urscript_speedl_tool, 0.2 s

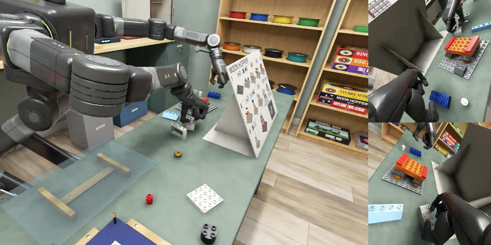R 61 392 713, -1 100 0, 84 0 54, 15, tips 17 25 107, 18 67 108, 6 44 66, -10 41 59, -21 40 54. L 191 356 1031, 0 100 0, -42 0 91, 25, tips 17 -19 106, 17 -75 107, 7 -43 74, -10 -40 66, -21 -39 60. Base. Camera 1173, 4 49 87, 100 -8 0

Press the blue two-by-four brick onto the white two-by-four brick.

speedl(in_tool([0.000, -0.003, -0.026, 0.00, 0.00, 0.00]), a=5) # right
rq_move(254) # right
set_thumb([0.000, 0.000, 0.000]) # right
set_index([0.000, 0.000, 0.000]) # right
set_middle([0.000, 0.005, -0.002]) # right
set_ring([0.000, 0.000, 0.000]) # right
set_little([-0.001, -0.001, -0.006]) # right
speedl(in_tool([0.000, 0.000, 0.000, 0.00, 0.00, 0.00]), a=5) # left
rq_move(189) # left
set_thumb([0.000, 0.000, 0.000]) # left
set_index([0.000, 0.000, 0.000]) # left
set_middle([0.000, 0.000, 0.000]) # left
set_ring([0.000, 0.000, 0.000]) # left
set_little([0.000, 0.000, 0.000]) # left
set_base([0.000, 0.000, 0.00])
